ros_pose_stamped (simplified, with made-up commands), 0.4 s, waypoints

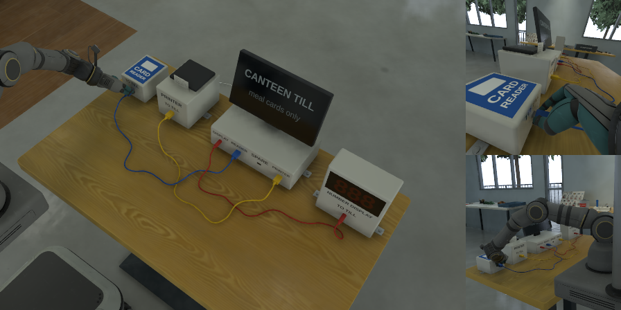R 645 57 797, 61 -8 -79, -9 -100 3, 3, tips 13 30 103, 13 53 106, 5 38 53. Base. Camera -92 -829 1913, 51 32 -80, 57 -82 4
pose: {position: {x: 0.6447, y: 0.0569, z: 0.7970}, orientation: {x: 0.944, y: -0.037, z: 0.326, w: 0.030}}
gripper: {position: 0.0030}
thumb: {thumb_x: 0.0129, thumb_y: 0.0299, thumb_z: 0.1032}
index: {index_x: 0.0127, index_y: 0.0531, index_z: 0.1058}
middle: {middle_x: 0.0054, middle_y: 0.0379, middle_z: 0.0529}
base: {forward: 0.0000, left: 0.0000, turn_left: 0.000}

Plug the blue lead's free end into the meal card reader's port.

pose: {position: {x: 0.6354, y: 0.0518, z: 0.7967}, orientation: {x: 0.954, y: -0.011, z: 0.299, w: 0.023}}
gripper: {position: 0.0000}
thumb: {thumb_x: 0.0220, thumb_y: 0.0692, thumb_z: 0.0765}
index: {index_x: 0.0248, index_y: 0.0075, index_z: 0.0716}
middle: {middle_x: 0.0053, middle_y: 0.0375, middle_z: 0.0532}
